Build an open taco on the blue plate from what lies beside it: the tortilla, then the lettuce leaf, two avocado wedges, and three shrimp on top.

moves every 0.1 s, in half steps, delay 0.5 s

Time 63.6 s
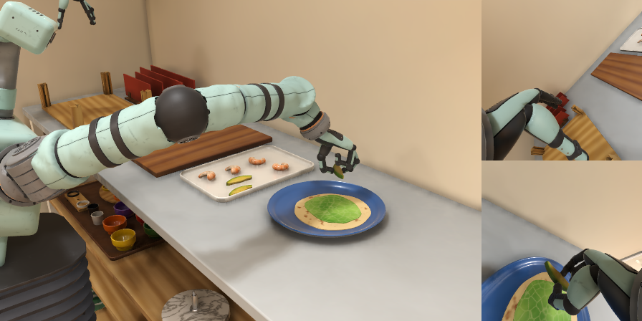C523 R547624504500600500600500499007t514525590i515552591m505537553e471568452 L377555634500600500419500442081t513510603i518411604m503410605e297550604

R497522497
R496514499
hold
hold
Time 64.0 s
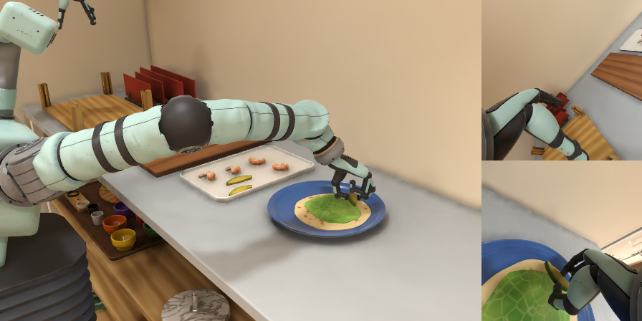C523 R552635495499600500599501484007t514525590i515552591m505537553e472573451 L377555634500600500419500442081t513510603i518411604m503410605e297551604

hold
hold
hold
R496496501
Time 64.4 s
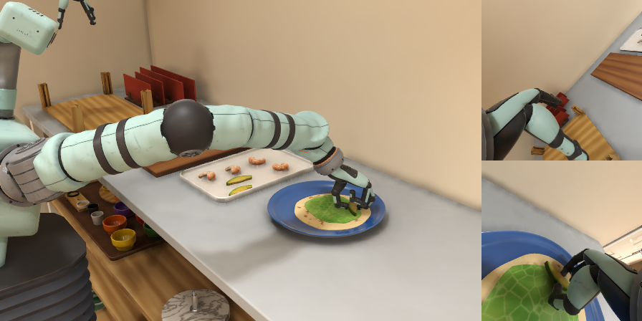C523 R552640494500600500599500484007t514525590i515552591m505537553e473574451 L377555634500600500419500442081t513510603i518411604m503410605e297551603

hold
hold
R498496500
hold
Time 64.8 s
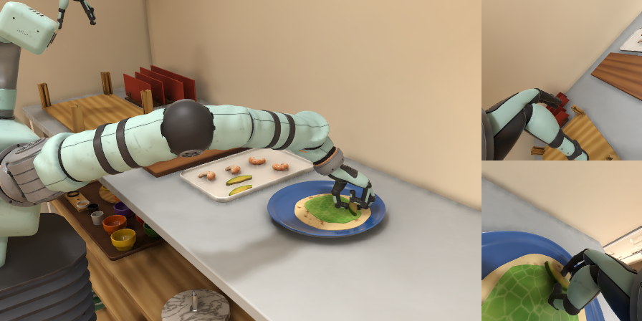C523 R552639494500600500599500484007t514525590i515552591m505537553e473574451 L377555634500600500419500442081t513510603i518411604m503410605e297551603

Rt501504499i501495498m500501499
Rt500501500i500498500m500501500
R498494500t500499500i500501500m500499500
Rt500499500i500501500m500499501
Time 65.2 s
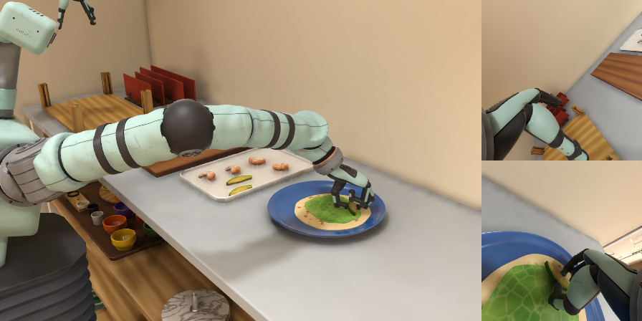C523 R552639495500600500599500484007t514525590i515552591m505537553e473574451 L377555634500600500419500442081t513510603i518411604m503410605e297551603

Rt500498500i500502499
Rt500497500i500502500
Rt499494500i499506500m500500501
Ri499507500m500500505
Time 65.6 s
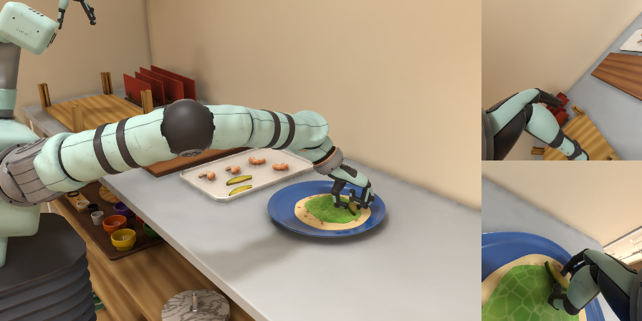C523 R552639495500600500599500484008t515524591i515553592m505538553e473574451 L377555634500600500419500442081t513510603i518411604m503410605e297551603

hold
Rm500500505
Rm500500504
R499490498m500500503
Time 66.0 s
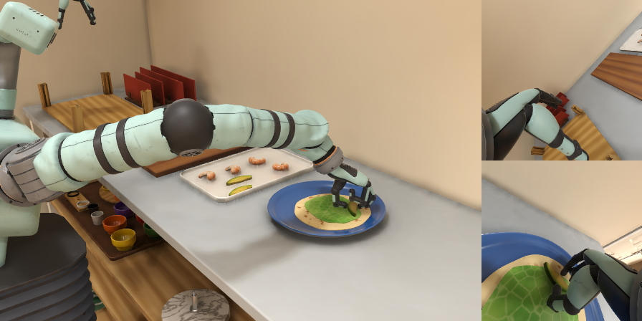C523 R552639495500600500599500484012t515521590i515555591m505537554e473574451 L377555634500600500419500442081t513510603i518411604m503410605e297551604

R498480500m500500502
R496472499
R494466500
R483454510498506500500
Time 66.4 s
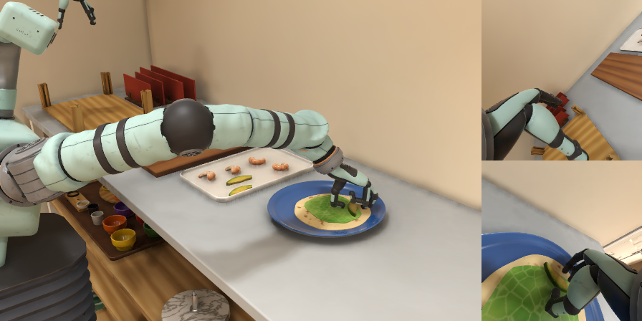C523 R552639495500600500599500484019t514517591i514562591m505536559e473574451 L377555634500600500419500442081t513510603i518411604m503410605e297551604

R468446521498512500500
R450446535500520500500
R435452546500526502500
R425464553500528502500e495474528
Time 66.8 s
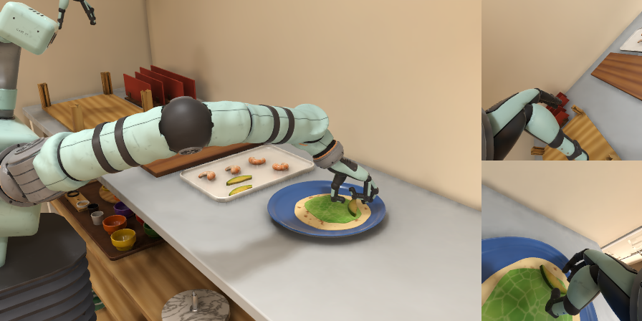C523 R552635495500600500599500484019t514517591i514562591m505536562e472573451 L377555634500600500419500442081t513510603i518411604m503410605e297551603

R420476556500528502500
R418486558500526502500
R417490560500522502500
R415492559500522502500
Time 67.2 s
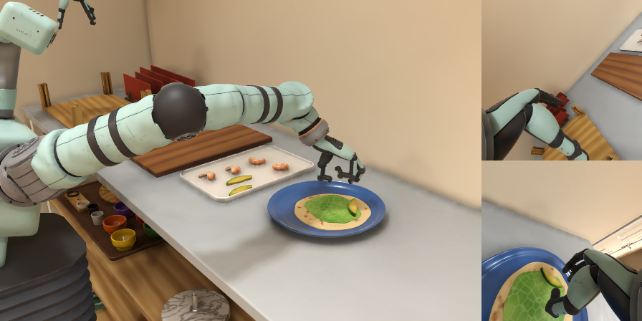C523 R543624500500600500596500473019t514517591i514562591m505536562e470567451 L377555634500600500419500442081t513510603i518411604m503410605e297551603

R416494557498524500500
R418494558498524501500
R417492560500524502500
R417490560501526502500
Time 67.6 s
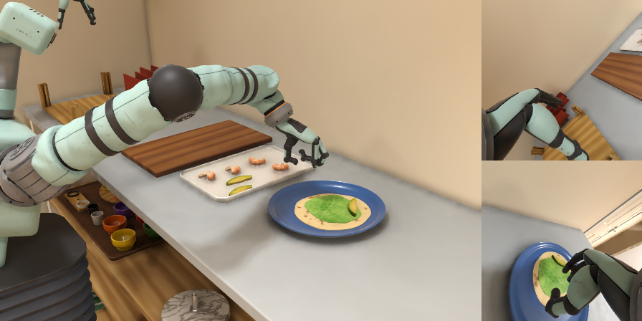C523 R526620512500600500589500454019t514517591i514562591m505536562e468561457 L377555634500600500419500442081t513510603i518411604m503410605e297551603

R420488554501526502500
R438488542500522502500
R458492529500516502500
R476494515
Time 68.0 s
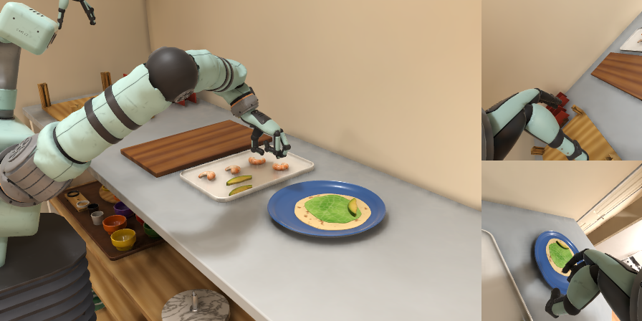C523 R507619524501600499579499439019t514517591i514562591m505536562e466556468 L377555634500600500419500442081t513510603i518411604m503410605e297551603

R488496505500504500500
R494496500
hold
hold
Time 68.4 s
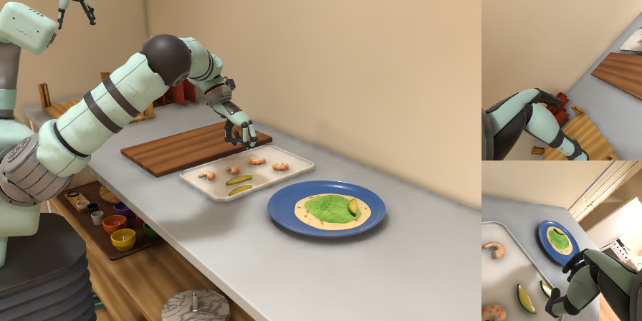C523 R492617534500600499568499426019t514517591i514562591m505536562e462552480 L377555634500600500419500442081t513510603i518411604m503410605e297551603

hold
hold
hold
R501500496
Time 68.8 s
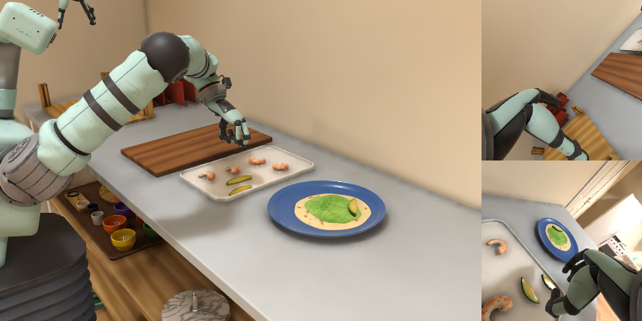C523 R489616536500600499565499424019t514517591i514562591m505536562e461552483 L377555634500600500419500442081t513510603i518411604m503410605e297551603

hold
hold
hold
R498518500
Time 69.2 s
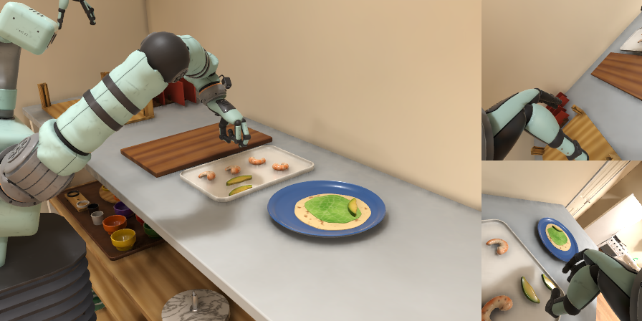C523 R489616536500600499565499424019t514517591i514562591m505536562e461552483 L377555634500600500419500442081t513510603i518411604m503410605e297551603

R498542501502502500500
R498558501502504500500
R498566501
R498560501500502500500
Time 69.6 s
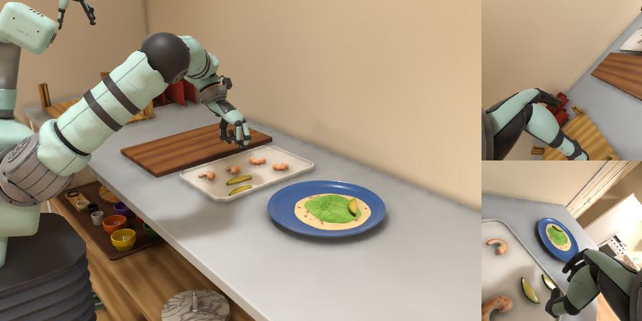C523 R490617536500600499565499424019t514517591i514562591m505536562e461552483 L377555634500600500419500442081t513510603i518411604m503410605e297551603

R498546501
R498534500
R499528498
R499524498
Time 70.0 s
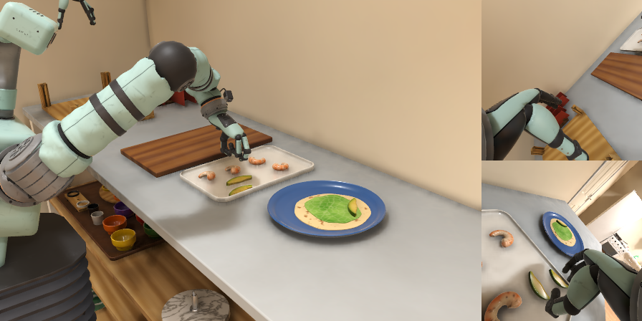C523 R489627537500600500564500423019t514517591i514562591m505536562e464556485 L377555634500600500419500442081t513510603i518411604m503410605e297551603

R499522498
hold
R499502498
hold
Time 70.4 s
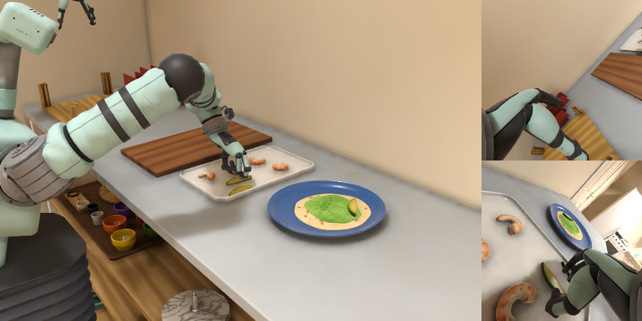C523 R489638537500600500563500423019t514517591i514562591m505536562e467562488 L377555634500600500419500442081t513510603i518411604m503410605e297551603

hold
Rt500505500i500496501
hold
Ri500496501
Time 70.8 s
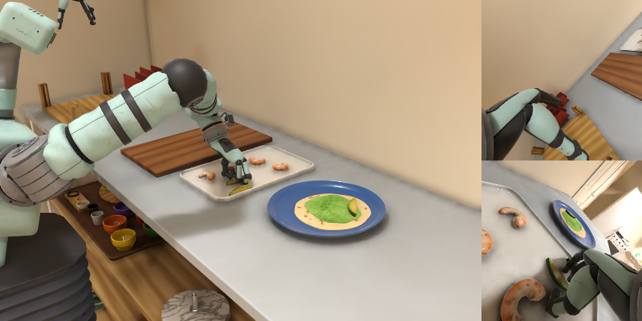C523 R489641537500600500564500423019t514517590i514562591m505536562e468565489 L377555634500600500419500442081t513510603i518411604m503410605e297551603

Rt501502500i501496501
Ri500496501
Rt500501500i500496501
Rt500502500i500496501
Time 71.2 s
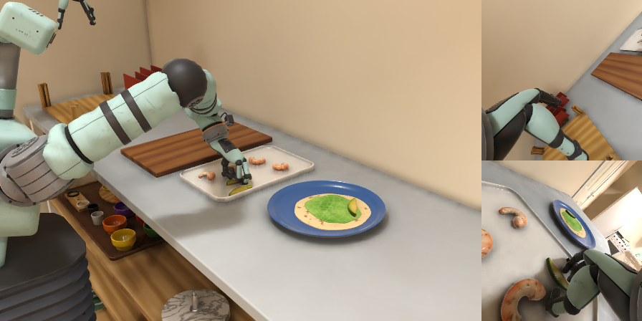C523 R489641537500600500564500423016t514519590i514560591m505536562e468565489 L377555634500600500419500442081t513510603i518411604m503410605e297551604

Rt500503500i500496501
Rt500501501i500500501
Rt500501500i500499500
Rt500503499i500497499m500500498
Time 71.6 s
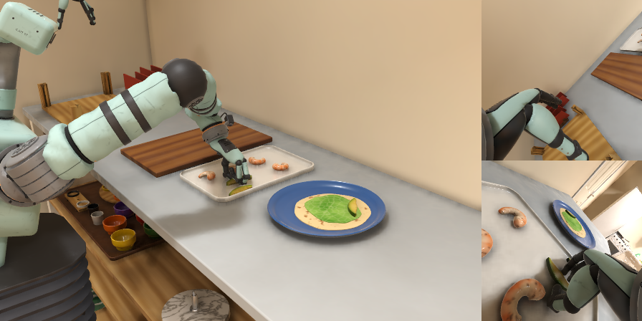C523 R489641537500600500564500423011t514522590i515555591m505536562e468565489 L377555634500600500419500442081t513510603i518411604m503410605e297551603

Rt501504498i501495498m500500497
R501490496
R501468496t501506498i501494498m500500497
R504448493502496500500
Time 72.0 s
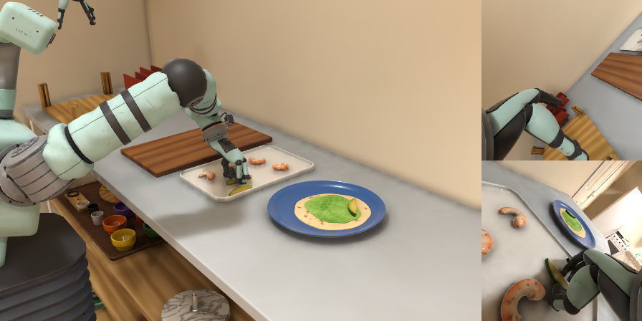C523 R489641537500600500564500423008t514524591i515553591m505536562e468565489 L377555634500600500419500442081t513510603i518411604m503410605e297551603

R508438485502490500500t500504499i500496499m500500497
R519436474500482498500t500502500i500498500
R533440459500472498500
R549454444500468500500i500497499m500501499
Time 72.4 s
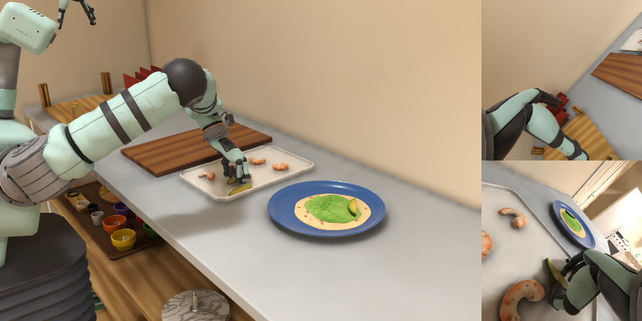C523 R489640537500600500564500423007t515525590i515552591m505536559e468565489 L377555634500600500419500442081t513510603i518411604m503410605e297551603

R561470431500472500500t501503498i501496498
R569484422500474500500t501504498i501495498m500501498
R569494420498472500500t501505498
R569498420499472498500t500505498i501495497
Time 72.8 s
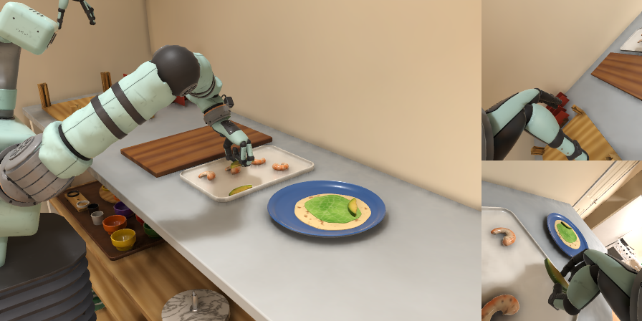C523 R493627534500600501572500430007t514525590i515552592m505536556e466558482 L376555634500600500419500442081t513510603i518411604m503410605e297551603

R569502420500476498500i501494497m500500499
R566510426500474498500t500506498
R561522431500470498500
R549536442500472500500
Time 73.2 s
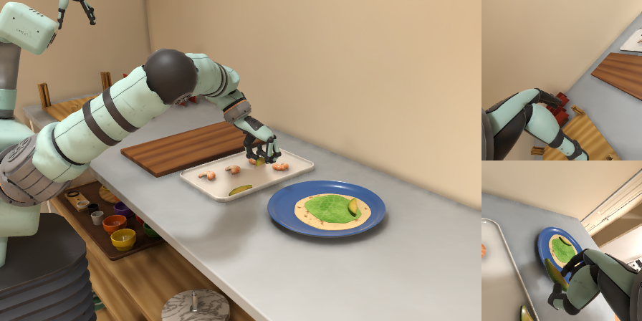C523 R507622519499600501585501448007t515525590i515552591m505538554e466556464 L377555634500600500419500442081t513510603i518411604m503410605e297551604

R532550461500474500500
R517550480500482498500
R506538491500492498500
R501528496500496498500t501505498i501495498
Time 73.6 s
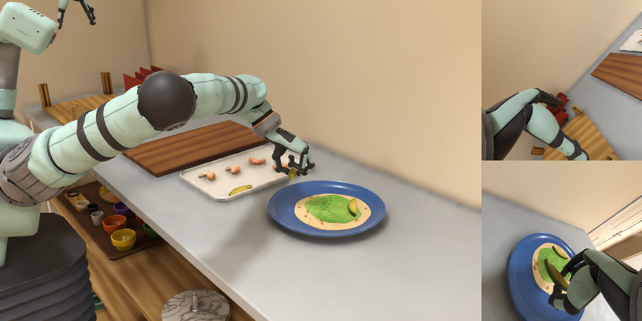C523 R523624503500600500594501467007t514525590i515552591m505538553e466561448 L377555634500600500419500442081t513510603i518411604m503410605e297551604

R499524498t501503499i501497499
R496518499m500500501
R496508499502500500500i500497499m500500502
R498498500
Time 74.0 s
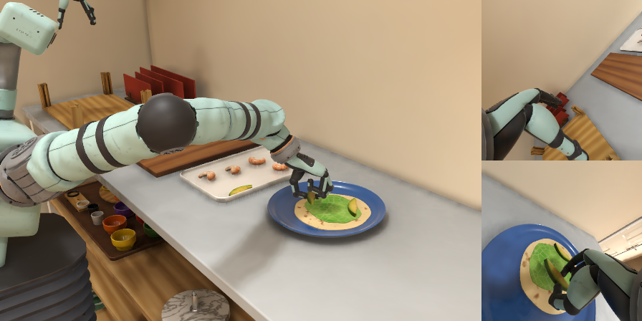C523 R530634496499600500599501483007t514525590i515552591m505538553e467568440 L377555634500600500419500442081t513510603i518411604m503410605e297551604

Rm500500502
hold
hold
hold
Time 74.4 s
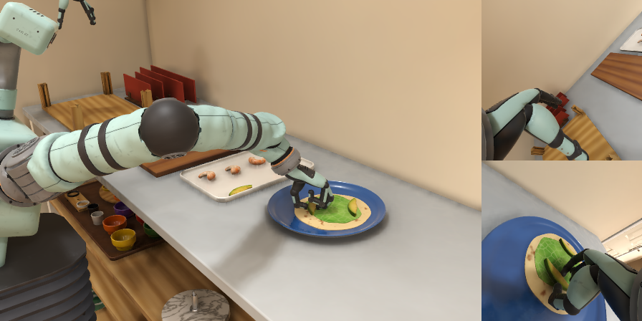C523 R530640496500600500599500484007t515525590i515552591m505538554e467570440 L377555634500600500419500442081t513510603i518411604m503410605e297551603

R498496501
hold
hold
hold
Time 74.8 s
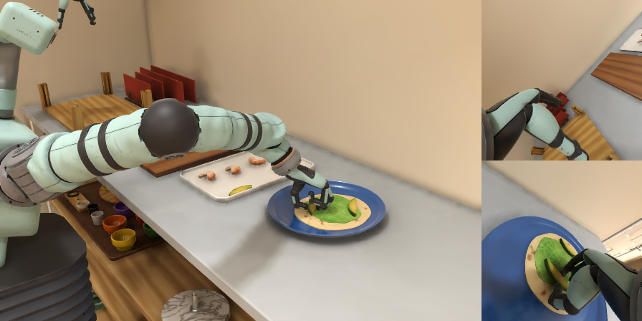C523 R531639496500600501599500484007t515525590i515552592m505537556e467570440 L377555634500600500419500442081t513510603i518411604m503410605e297551603

Rt500501500i500498500
R498496500t500501500i500499500
Rt500499500i500501500
Rt500498499i500502499
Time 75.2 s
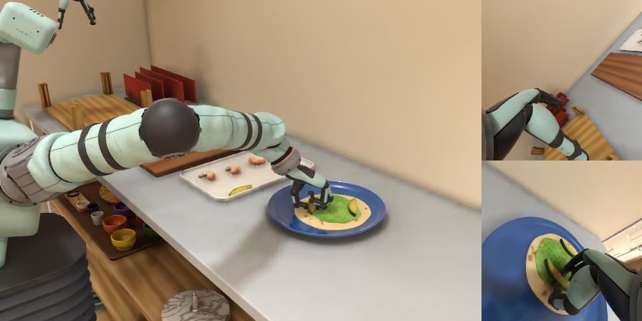C523 R530639496500600501599500484007t515525590i515552592m505538556e468570440 L377555634500600500419500442081t513510603i518411604m503410605e297551603

Rt500497499i500502499
Rt500497500i500503500
Rt499494501i499507500m500499502
Rm500499504
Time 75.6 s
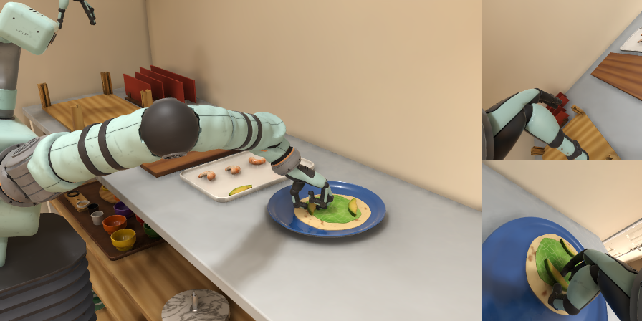C523 R530639496500600501599500484008t515524591i515553592m505538556e468570440 L377555634500600500419500442081t513510603i518411604m503410605e297551603

Rt499497500m500500505
Rm500500504
R498492500
R498484500498500500500
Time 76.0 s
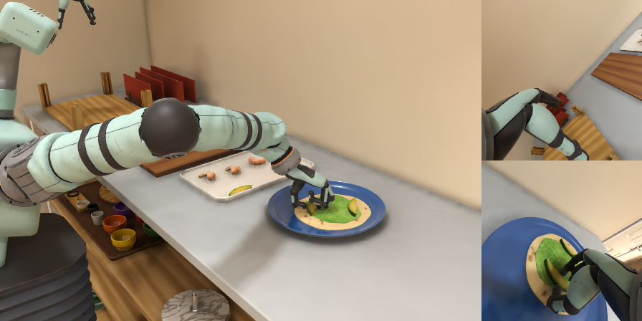C523 R530639496500600501599500484013t514521590i515556592m505537556e468570440 L377555634500600500419500442081t513510603i518411604m503410605e297551603

R499478498m500500501
R498476500
R498468500
R498452500
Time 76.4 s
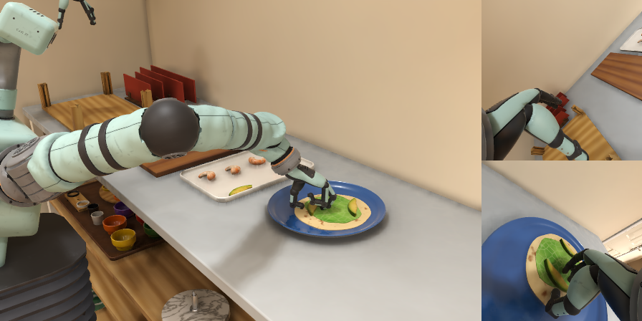C523 R530639496500600501599500484019t513517590i514561591m505537561e468570440 L377555634500600500419500442081t513510603i518411604m503410605e297551603

R498446500
R498450500
R499464498
R499482498
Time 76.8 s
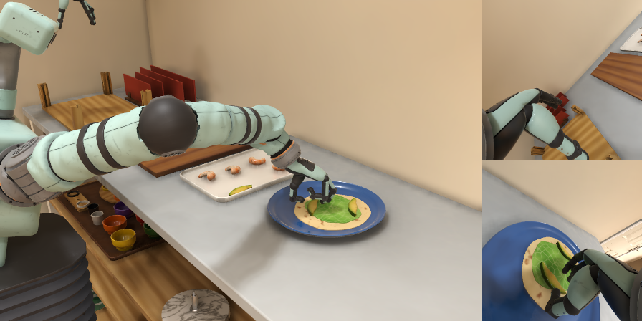C523 R530635496500600500599500484019t513517590i514561591m505537562e467569440 L377555634500600500419500442081t513510603i518411604m503410605e297551603

hold
hold
hold
Rt501500501i500501502
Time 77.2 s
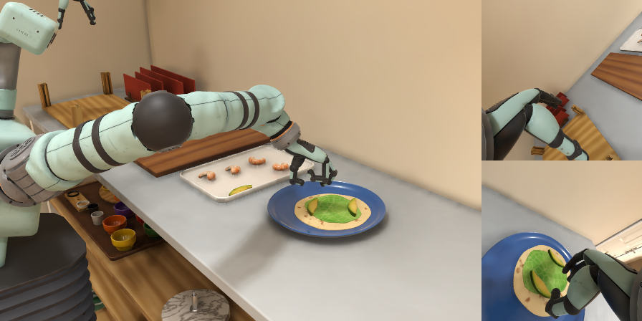C523 R530625496500600500599500484019t513517590i514561591m505537562e465567439 L377555634500600500419500442081t513510603i518411604m503410605e297551603

Rt501496507i499507508
Rt501486513i499517513
Rt500477512i499521510
Rt500477505i500516504
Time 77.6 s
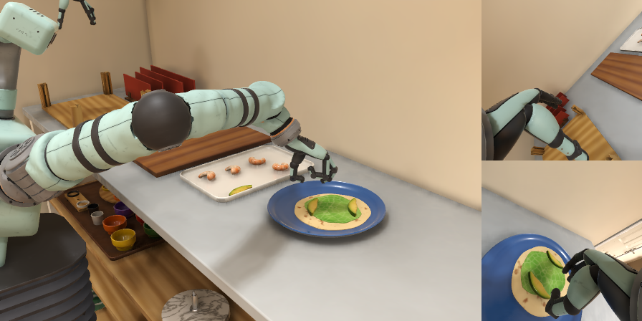C523 R531624496500600500599500484019t513517590i514561591m505537562e465566438 L377555634500600500419500442081t513510603i518411604m503410605e297551603

Rt499486500i501510499
Rt499494499
hold
Rt499499500
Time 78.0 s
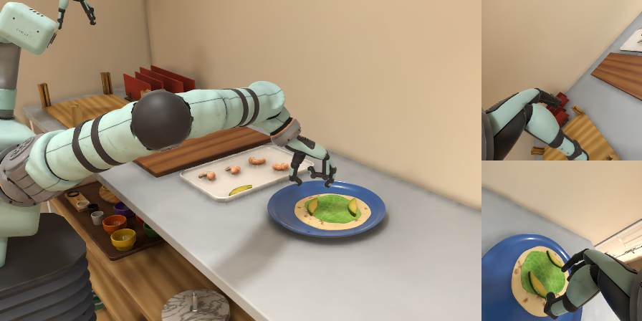C523 R531624496500600500599500484035t515508601i512575603m505537562e465566438 L377555634500600500419500442081t513510603i518411604m503410605e297551603

hold
hold
hold
R480486514500508500500t500504501i500492502
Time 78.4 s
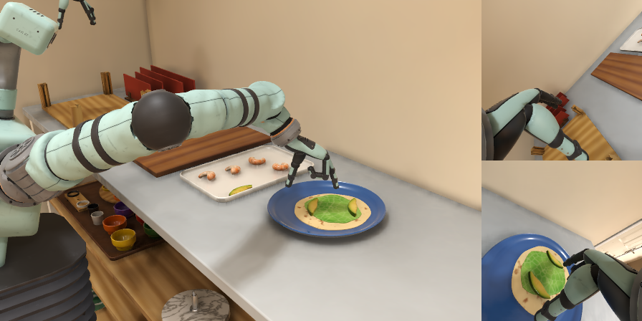C523 R531624496500600500599500484060t514490603i513588604m505537562e465566438 L377555634500600500419500442081t513510603i518411604m503410605e297551603

R459476531500514500500t500510502i500486502
R441472547500520500500t500513501i500484501
R430472557500524500500i500495500
R424476564500524502500t500508500i500496500
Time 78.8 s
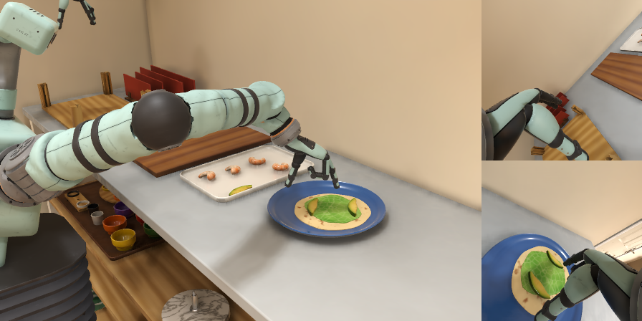C523 R531624496500600500599500484061t513489603i513589604m505537562e465566438 L377555634500600500419500442081t513510603i518411604m503410605e297551603

R420482565500524502500e502462566
R420486565500524502500t500503498
R420488565500522502500t500498500i500495500
R420492565500522502500t500499500i500499500
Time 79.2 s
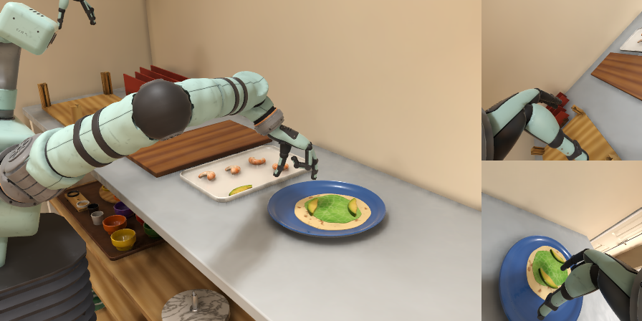C523 R521619504500600500596500472044t513499605i513574605m505537562e465563442 L377555634500600500419500442081t513510603i518411604m503410605e297551603

R422492563500522500500t500502500i500499500
R422492563500522500500t500507500i500496500m500500499
R420492565501522502500t500502500i500501500m499500500
R420490563501524502500
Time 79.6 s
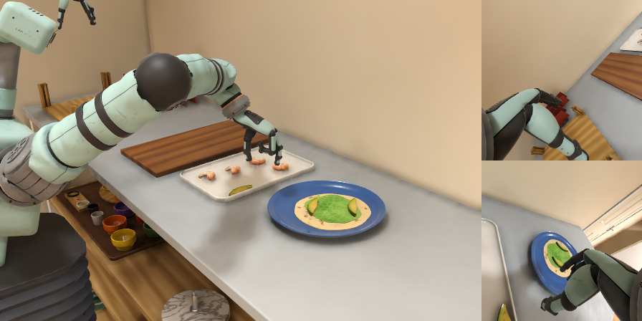C523 R503616517500600500589500455036t513506605i513572606m505537562e464555454 L377555634500600500419500442081t513510603i518411604m503410605e297550603

R426488558500524502500
R443490546500520502500
R461492532501514502500m501500500
R477494517502508500500
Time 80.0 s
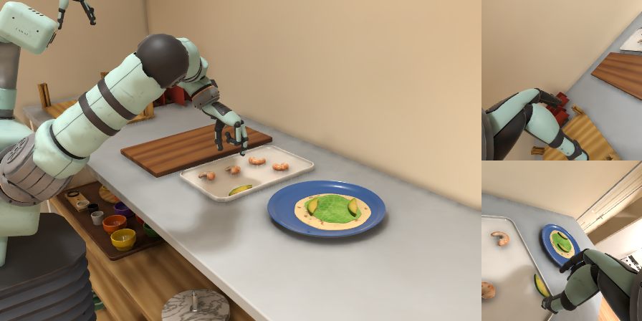C523 R486615531501600500581499441032t513508605i513568606m505537562e462550471 L377555634500600500419500442081t513510603i518411604m503410605e297550603

R488496505500504500500
R496496501
hold
hold
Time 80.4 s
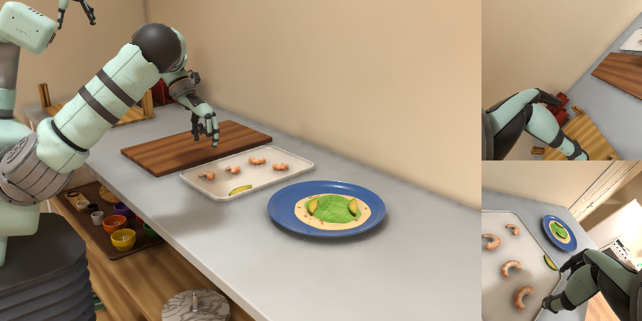C523 R471613542500600499570500428034t513507605i513571606m505537562e458548487 L377555634500600500419500442081t513510603i518411604m503410605e297550603

hold
hold
R499498496
R500498494
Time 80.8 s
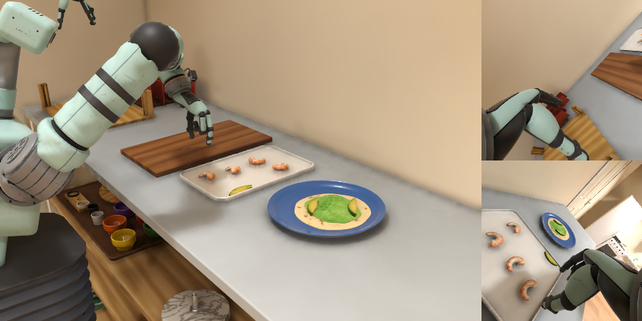C523 R469613544500600499568500426034t513507605i513571606m505537562e456548490 L377555634500600500419500442081t513510603i518411604m503410605e297550603

hold
hold
hold
R502518499502502500500
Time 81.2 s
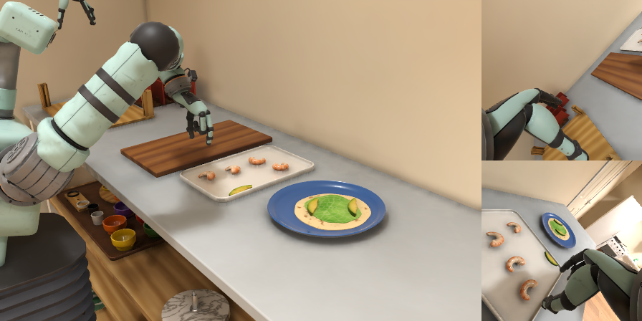C523 R469613544500600500568500427034t513507605i513571606m505537562e456548490 L377555634500600500419500442081t513510603i518411604m503410605e297550603

R504542499502506500500
R508560500500508500500
R510568502500508498500
R506560501500506498500
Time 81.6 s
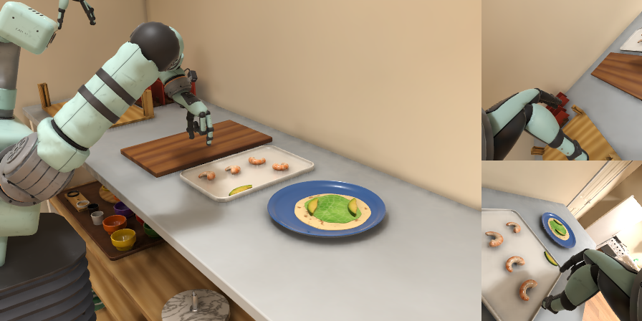C523 R469613543500600500568500427034t513507605i513571606m505537562e456548490 L377555634500600500419500442081t513510603i518411604m503410605e297550603

R502546499502506500500
R500534498
R500528498
R500524498
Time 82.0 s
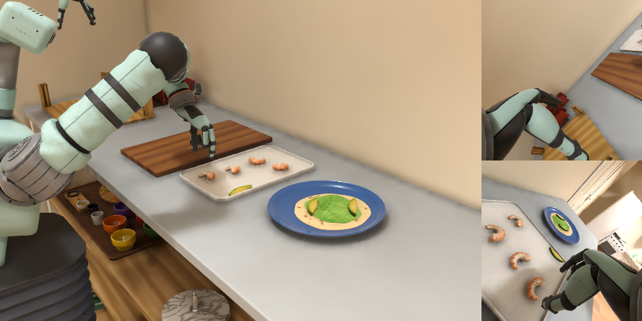C523 R470624544500600500565500424034t513507605i513571606m505537562e459553492 L377555634500600500419500442081t513510603i518411604m503410605e297550604

R500522498
R499512498
R499502496
hold
